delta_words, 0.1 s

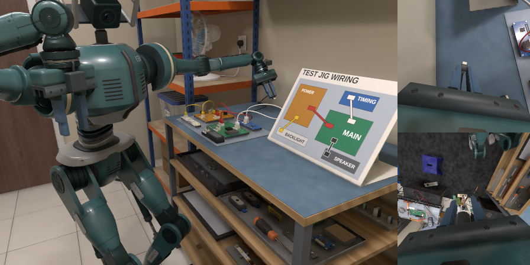R -264 181 575, -1 100 0, 57 0 82, 33. L 349 321 1425, 30 79 -53, -95 25 -17, 13. Base. Camera 424, -1 33 94, 100 4 0

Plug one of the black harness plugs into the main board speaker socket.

R right 0 L right 10 up 31 near 26 tipaway 9 cw 12 tipright 7 close 13 B500500500
